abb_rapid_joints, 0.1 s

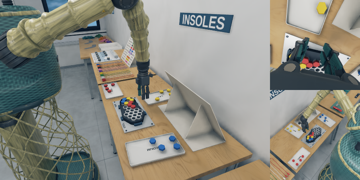R joints 117 25 31 109 -73 -41 59, 684 -156 94, -1 -1 -100, 6 -100 1, 48. Torso joints 807. Base. Camera 329 -1034 641, 28 84 -47, 94 -34 -4
MoveAbsJ [117.1,24.6,30.9,108.6,-73.2,-41.1,59.2], vmax, fine, tool0;
g_MoveTo 47.8;
Set_torso [806.9];
Set_base [0.0,0.0,0.0];

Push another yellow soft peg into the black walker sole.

MoveAbsJ [115.4,22.7,32.0,102.9,-68.8,-41.8,63.4], vmax, fine, tool0;
